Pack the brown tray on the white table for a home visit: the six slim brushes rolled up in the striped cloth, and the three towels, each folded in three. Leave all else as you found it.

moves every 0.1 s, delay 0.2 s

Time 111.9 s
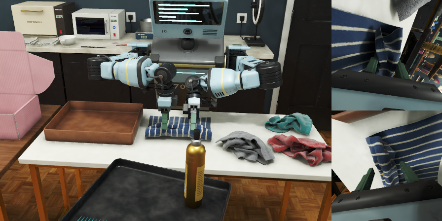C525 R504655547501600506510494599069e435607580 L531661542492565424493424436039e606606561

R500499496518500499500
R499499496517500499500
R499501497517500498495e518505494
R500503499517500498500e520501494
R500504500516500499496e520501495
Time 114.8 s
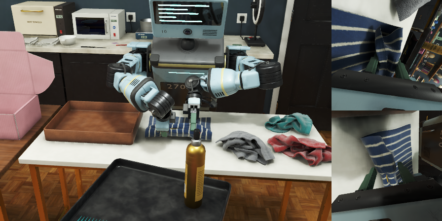C525 R503658545507577564508436576057e455612573 L531661542492565424493424436039e606606561

hold
hold
hold
hold
hold
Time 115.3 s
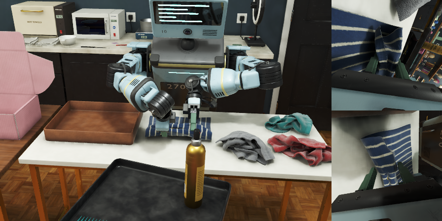C525 R503658545507577564508436576057e455612573 L531661542492565424493424436039e606606561

hold
hold
hold
hold
hold
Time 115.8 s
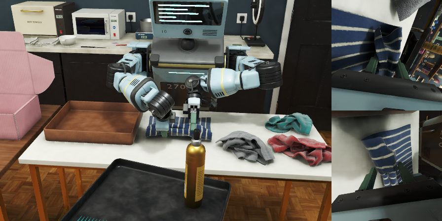C525 R503658545507577564508436576057e455612573 L531661542492565424493424436039e606606561

hold
hold
hold
hold
hold
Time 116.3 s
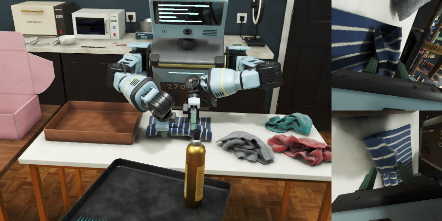C525 R503658545507577564508436576057e455612573 L531661542492565424493424436039e606606561

hold
hold
hold
hold
hold
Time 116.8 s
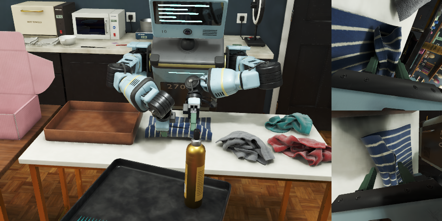C525 R503658545507577564508436576057e455612573 L531661542492565424493424436039e606607561

hold
hold
hold
hold
hold
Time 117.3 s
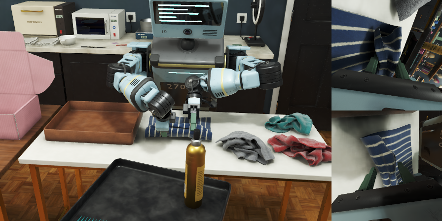C525 R503658545507577564508436576057e455612573 L531661542492565424493424436039e606607561

hold
hold
hold
R500501501
R500502502
R500504503
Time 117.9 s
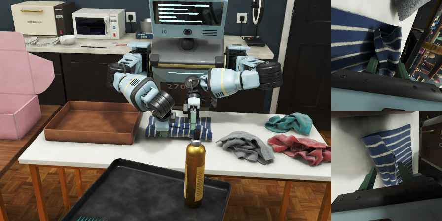C525 R503658545507577564508436576057e455612573 L531661542492565424493424436039e606606561

R500506504500500500497
R501507506
R501508507
R500507506
R500506505
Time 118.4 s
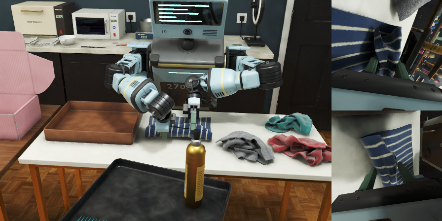C525 R504661547507577564508436576057e453614573 L531661542492565424493424436039e606606561

R501504504
R501503502
hold
hold
hold
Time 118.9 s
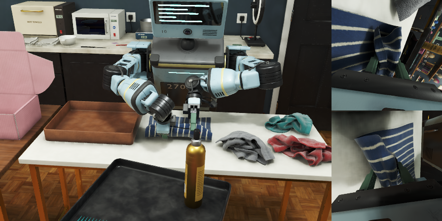C525 R504663549507577564508436576054e451615573 L531661542492565424493424436039e606606561

R500500500500500500497
hold
hold
R500500500500500500497
hold
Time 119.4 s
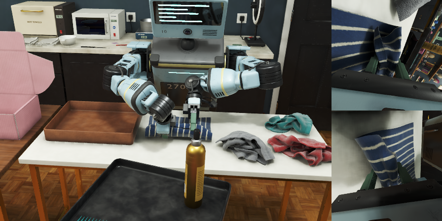C525 R504664549507577564508436576051e451615573 L531661542492565424493424436039e606606561

R500500500500500500497
hold
R500500500500500500497
hold
hold
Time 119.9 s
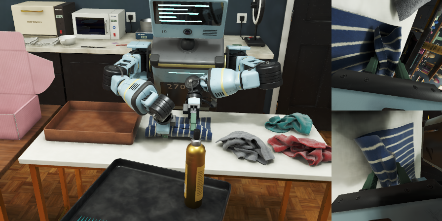C525 R504664549507577564508436576045e451615573 L531661542492565424493424436039e606606561

R500500501500500500497
hold
R500500500500500500497
hold
R500500500500500500497
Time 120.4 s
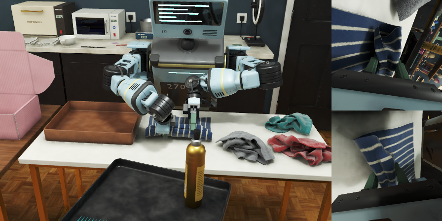C525 R504664550507577564508436576039e451615573 L531661542492565424493424436039e606606561

hold
R500500501500500500497
hold
R501499502500499500497
hold
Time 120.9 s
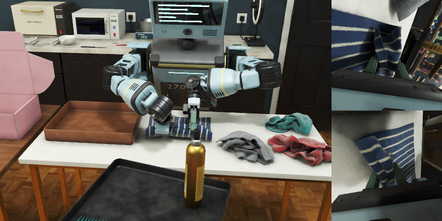C525 R504664549507577564508436576034e451615573 L531661542493564424492423436039e606606561

R502500501500500499497
hold
hold
hold
hold
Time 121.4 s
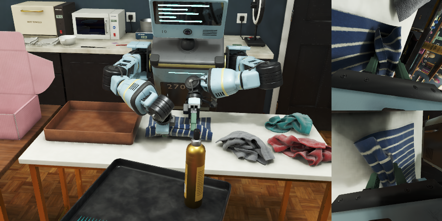C525 R503664549507577564508436576033e451615573 L531661542492564424493424436039e607606561

hold
R502499502
hold
hold
hold
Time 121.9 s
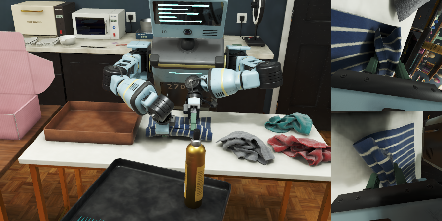C525 R504664549507577564508436576033e451615573 L531661542492564424492424436039e607606561

hold
hold
hold
hold
hold
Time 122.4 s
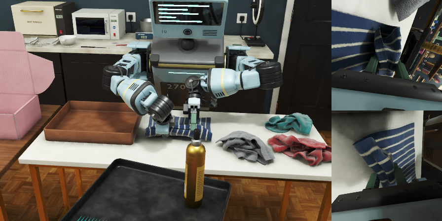C525 R504664549507577564508436576033e451615573 L531661541492564424493424436039e607606561

hold
hold
hold
hold
hold
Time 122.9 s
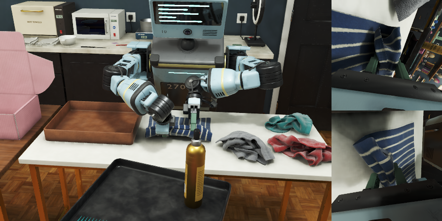C525 R504664548507577564508436576033e451615573 L531661541492564424493424436039e607606561

hold
hold
hold
hold
hold
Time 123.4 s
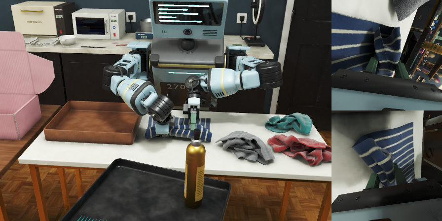C525 R504664549507577564508436576033e451615573 L531661541493564424492423436039e606606561

hold
hold
hold
hold
hold
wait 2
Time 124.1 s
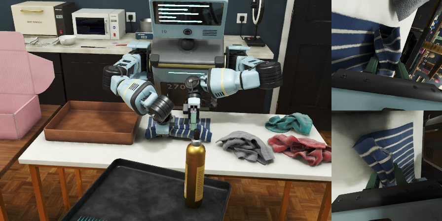C525 R504664549507577564508436576033e451615573 L531661542493564424492423436039e606606561

L500500501500499501513
hold
R501500502500500500497
L500500500500500501500
hold
hold
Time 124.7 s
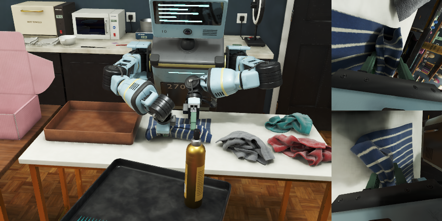C525 R504664550507577564508436576033e451615573 L531661542493564424493423436052e606606561

hold
L500499501
L500497503
L500495505
L500494507
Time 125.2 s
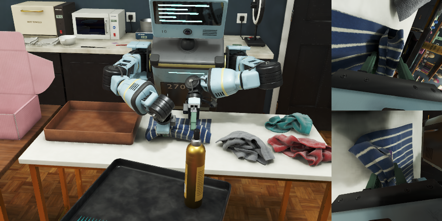C525 R504664549507577564508436576033e451615573 L531661542492564424493423436052e607606561

L501492508501500500500
L501491508503500500504
L501492507506500500500
L500493505510500499508
L500495502514500498500e506492503
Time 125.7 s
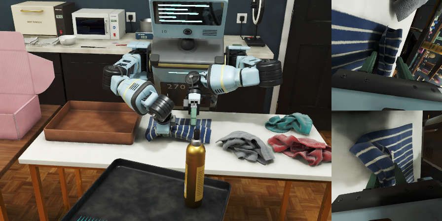C525 R504664549507577564508436576033e451615573 L531658546492566425493425434053e607604561

L500495499516500498504
L500495498517500499500
L500496498518500499500
L500497498518500498500
L500498498518500498500
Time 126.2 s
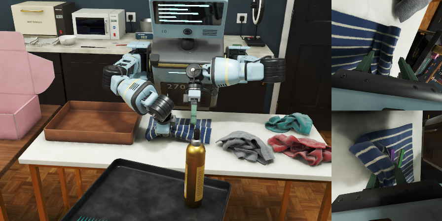C525 R504664549507577564508436576033e451615573 L531654547494583444491444418065e610602563

L499500498519500499500
L499501497519500499503
L500501497518500498500
L500501497518500498500
Re500500500 L500502497518500498500e491505497
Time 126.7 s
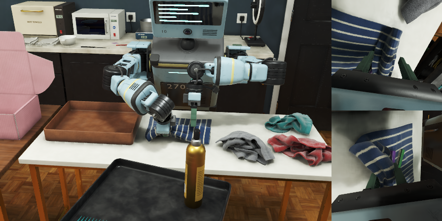C525 R504664549507577564508436576033e451615573 L531654545497597476490476404068e610604562

L500501496518500498500
L500500496518499498500
L500500497518499499500
L500500497517500499500
L500500496517500498500
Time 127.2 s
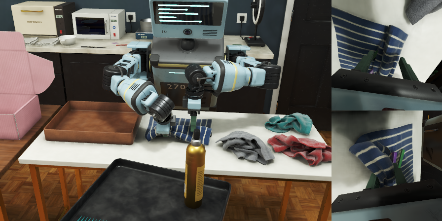C525 R504664549507577564508436576033e451615573 L531654544501599510490510401068e604608560

L499501497518500498500e480503499
L499501498518500498497e478496500
L500502498517500498500e477499500
L500504499516500499497e478503500
L501506501513500499500e482507499
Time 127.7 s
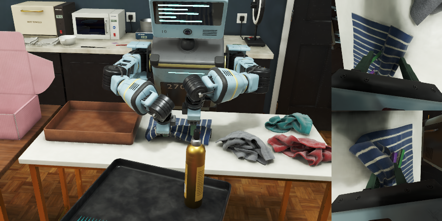C525 R504664549507577564508436576033e451615573 L531654542505590543490543410066e594610559

L501506501510500499497e486506500
L500506501508500499500e488505501
L500504501505500499500e491504500
L500502501
hold
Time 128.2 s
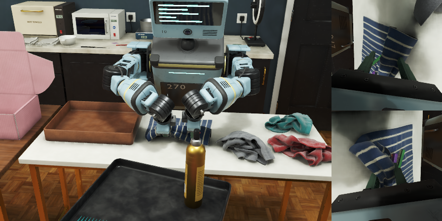C525 R504664549507577564508436576033e451615573 L531657542506578562492563423060e584613560

L500500500500500500500
L500500500500500500497
hold
hold
hold
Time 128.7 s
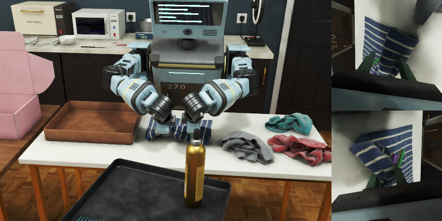C525 R504664549507577564508436576033e450615573 L531657542507577564492564424057e584614560

hold
hold
hold
hold
hold
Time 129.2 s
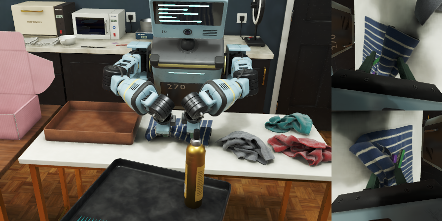C525 R504664549507577564508436576033e451615573 L531657542507577564492564424057e584614560

hold
hold
hold
hold
hold
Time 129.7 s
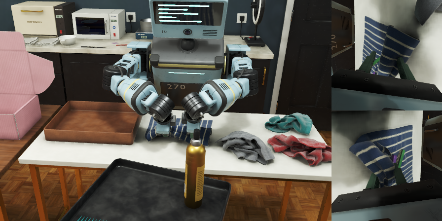C525 R504664549507577564508436576033e450615573 L531657542507577564492564424057e584614560

hold
hold
hold
hold
hold
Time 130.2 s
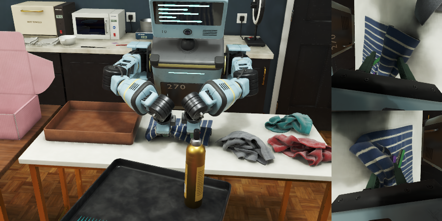C525 R504664549507577564508436576033e450615573 L531657542507577564492564424057e584614560

hold
hold
hold
hold
hold
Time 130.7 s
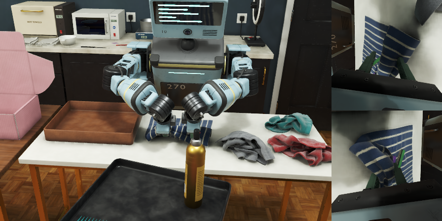C525 R504664549507577564508436576033e450615573 L531657542507577564492564424057e584614560

hold
hold
hold
hold
hold
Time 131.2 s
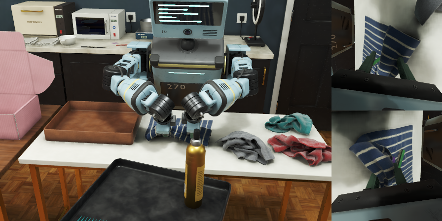C525 R504664549507577564508436576033e450615573 L531657542507577564492564424057e584614560

hold
hold
hold
hold
hold
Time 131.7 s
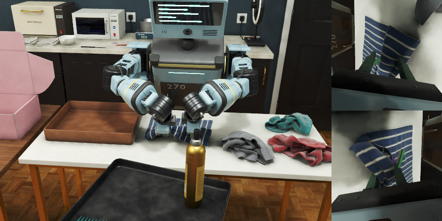C525 R504664549507577564508436576033e450615573 L531657542507577564492564424057e584614560

hold
hold
hold
hold
hold
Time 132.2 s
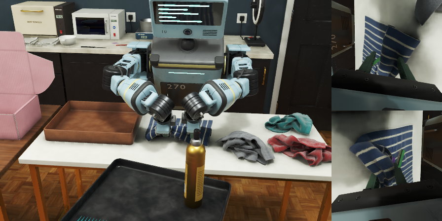C525 R504664549507577564508436576033e450615573 L531657542507577564492564424057e584614560

hold
hold
hold
hold
hold
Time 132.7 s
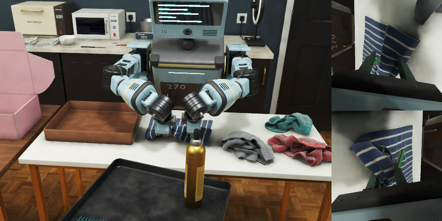C525 R504664549507577564508436576033e450615573 L531657542507577564492564424057e584614560

hold
hold
hold
hold
hold
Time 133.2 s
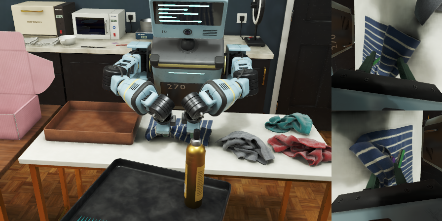C525 R504664549507577564508436576033e450615573 L531657542507577564492564424057e584614560

hold
hold
hold
hold
hold
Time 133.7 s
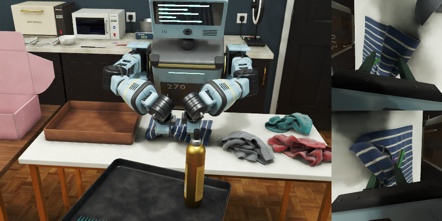C525 R504664549507577564508436576033e450615573 L531657542507577564492564424057e584614560

hold
hold
hold
L500499499
R500500500499500500500 L500497498
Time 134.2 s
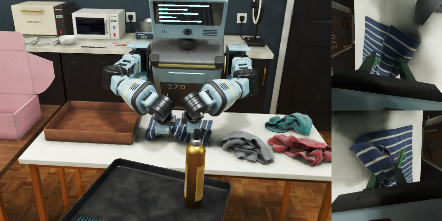C525 R504664549507577564508436576033e450615573 L531657542507577564492564424057e584614560

R500501500498500501500 L500494496499500500500
R499501499497500501500 L499492495498500500503
R500502499496500500500 L499491494497500500500e496489502
R500502500495500500500 L499489493497500500500e494485503
R500502500495500500500 L500487492497500501500e495485503
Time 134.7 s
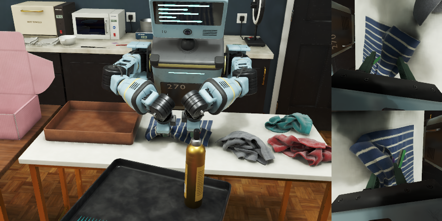C525 R504664549506578562509438578033e450615573 L531655541507578563492563423059e582612560

R500502499496500501500 L499487492497500501500e493487503
R500503499496500501500 L499490493497500500500e494491503
R500501500497500500500 L499492494e494492504
R499501500498500500500 L500495496499500500500e496494502
L500496497499500500500
